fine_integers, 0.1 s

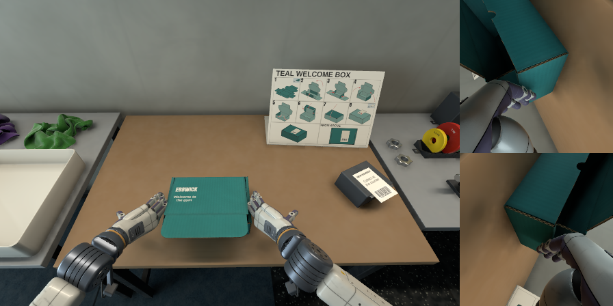R 448 -90 84, 83 -30 -47, 26 95 -14, 96, tips 15 -12 123, 21 106 124, 4 106 125, -13 107 121, -28 104 102. L 405 297 83, 75 46 -47, -45 88 14, 96, tips 15 12 123, 21 -106 124, 4 -107 125, -13 -107 122, -28 -103 103. Base. Head 6 48. Camera 128 8 670, 67 7 -74, 10 -99 0
44782,-8999,8449,1859,20640,-3122,9600,1464,-1184,12309,2104,10559,12426,378,10638,12527,-1253,10688,12121,-2842,10406,10243,40534,29674,8320,-4031,20459,4364,9600,1479,1236,12294,2145,-10578,12421,379,-10651,12512,-1257,-10693,12154,-2765,-10293,10302,0,0,0,1034,8389

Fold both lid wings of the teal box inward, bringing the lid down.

44816,-10303,9049,1859,20640,-3122,9600,1466,-1203,12334,2154,10603,12422,402,11077,12377,-1248,10703,12117,-2802,10387,10296,39956,31253,8926,-4158,20420,4559,9600,1484,1235,12319,2137,-10510,12468,479,-10951,12412,-1247,-10633,12156,-2855,-10408,10205,-5,7,3,1040,8389
